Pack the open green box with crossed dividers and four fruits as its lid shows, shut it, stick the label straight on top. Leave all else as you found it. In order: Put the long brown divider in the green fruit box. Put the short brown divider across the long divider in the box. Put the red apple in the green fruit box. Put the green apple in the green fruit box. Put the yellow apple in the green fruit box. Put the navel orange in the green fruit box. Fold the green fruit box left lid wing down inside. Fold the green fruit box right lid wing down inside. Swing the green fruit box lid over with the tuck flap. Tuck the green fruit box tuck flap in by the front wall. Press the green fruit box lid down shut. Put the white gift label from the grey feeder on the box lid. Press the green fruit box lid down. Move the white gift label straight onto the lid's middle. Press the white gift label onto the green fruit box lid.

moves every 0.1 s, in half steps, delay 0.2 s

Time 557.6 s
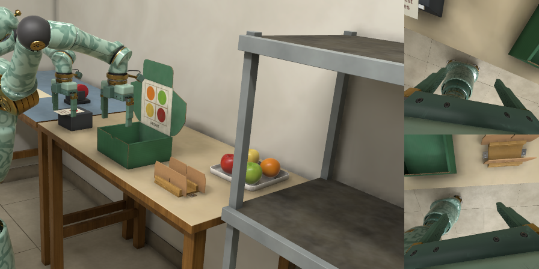C518 R440620630500600501576500435110e392546579 L374640711500600500576500435110e319572755

hold
R498494500 L498494500
R498482498e499488496 L498482498e495482495
R497468497e502474490 L498468498e492466488
R497456497502500498500e502462490 L498454498502500498500e489454485
R498448498e499458494 L498448498e489450485
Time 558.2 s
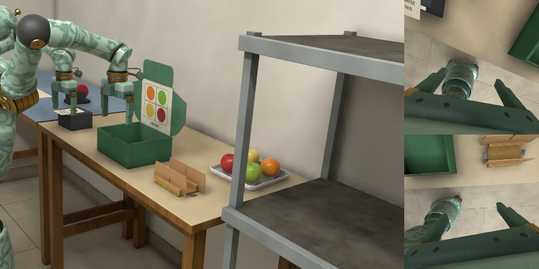C518 R440617630500600500576500435110e392545579 L374637711500600500576500435110e319570754

R498450500e501460496 L498450500e489454485
R500458500e503462495 L500458502e490458488
R500462500e505462495 L500460500e492460488
R498460500e505462497 L498460498e492460488
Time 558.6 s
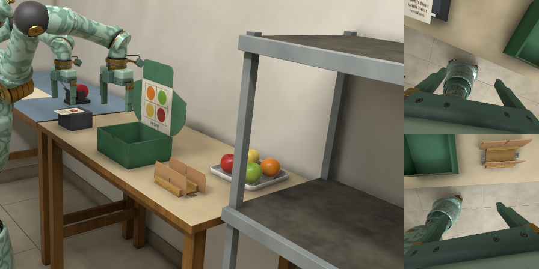C518 R439607629501600501576500435110e392536577 L374626711500600500576500435110e316560751

R498460500e505462497 L498462500e492460488
R500460500e507462497 L500460500e492460488
R500460500e507462497 L500460500e492460488
R500460500e507462497 L500460500e494460490
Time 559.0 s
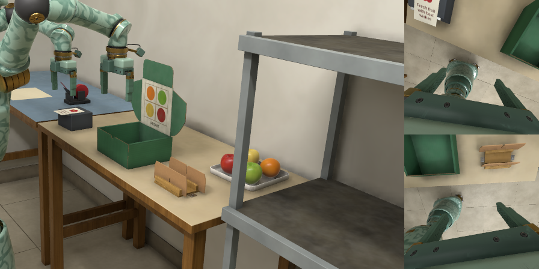C518 R439598629501600501576500435110e393528576 L374618711500600500576500435110e314551748

R500460500500500500500e509462498 L500462500e494462490
R500466502e511464498 L500468502e496464491
R500480502e511474498 L500480502498500502500e497474493
R502492502500500500500e508490500 L500492500
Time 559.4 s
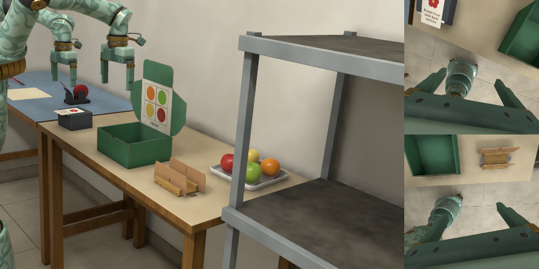C518 R440589629500600501576500435110e394519575 L374609711500600500576500435110e313542746

Re504502501 L500498500500500500500
hold
hold
R497498497
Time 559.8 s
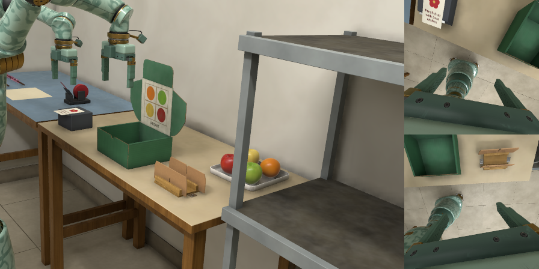C518 R440588630500600501576501435110e396516575 L375608711499600499576500435110e313539745

hold
R500500500
R503504505
R506508510503500497500
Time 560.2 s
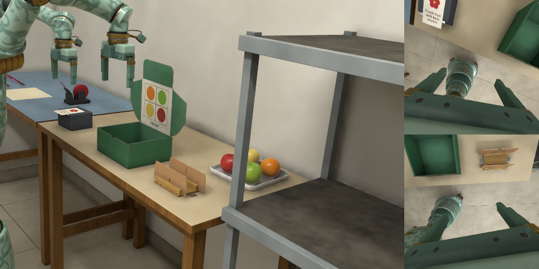C518 R440588630500600501576500435110e396516575 L374608711499600500576500435110e313539745

R510514512507498495500
R513518517510498494500e511512496
R516524522511498494500e513512499
R517528526514496493500e515516497
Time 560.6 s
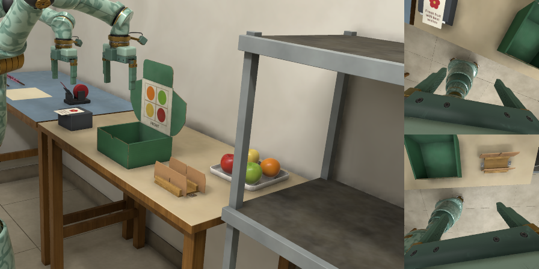C518 R442591632502600504577501436110e397518574 L374608711500600500576500435110e313539745

R520530533516496491500e518522494
R520534539519496490500e522526492
R521536545523494487500e522530492
R520534551526492485500e523534491
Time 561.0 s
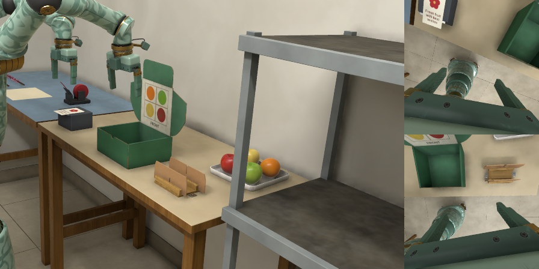C518 R446597639508599515578503438110e401521574 L374608711500600500576500435110e313539745

R516534557530490486500e524538491
R513532564532486486500e526540491
R510528570536484483500e526546493
R504520575539484480500e524550491
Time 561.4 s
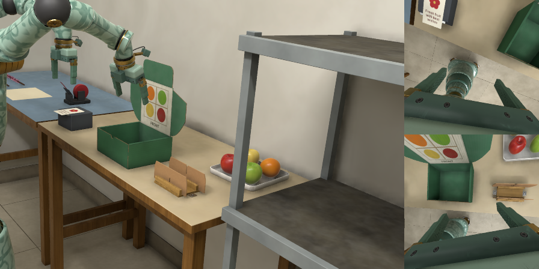C518 R450605650516592535583507444110e407529573 L374608711500600500576500435110e313539745

R500510578542480478500e523552489
R495496579545472473500e521554488
R490480576547466463500e517554489
R485462568547462453500e511548488
